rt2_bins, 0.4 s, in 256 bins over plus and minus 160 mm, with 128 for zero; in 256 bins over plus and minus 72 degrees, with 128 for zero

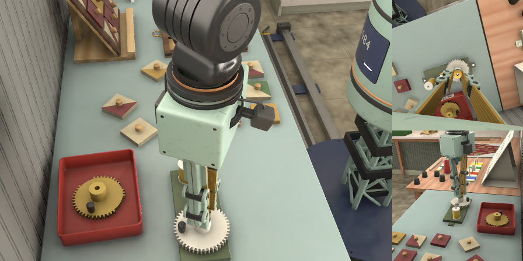R 584 420 79, 0 0 -100, 44 90 0, 25. Camera 650 848 673, -9 -70 -70, -99 12 1

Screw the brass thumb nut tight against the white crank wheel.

0 128 128 128 128 128 65 225
